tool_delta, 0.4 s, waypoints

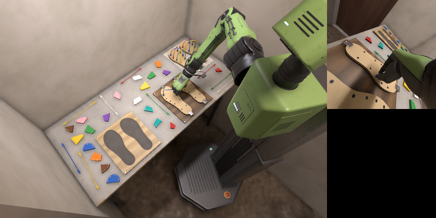R 99 1052 709, -14 99 5, -68 -6 -73, 0, tips 14 40 124, 16 56 126, 6 44 66, -10 42 57. Base. Camera 1105, 1 87 49, 100 -1 0

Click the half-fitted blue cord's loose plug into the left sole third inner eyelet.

R500494504500500500500t502507498i502490497m500500501r500499501 B500500500
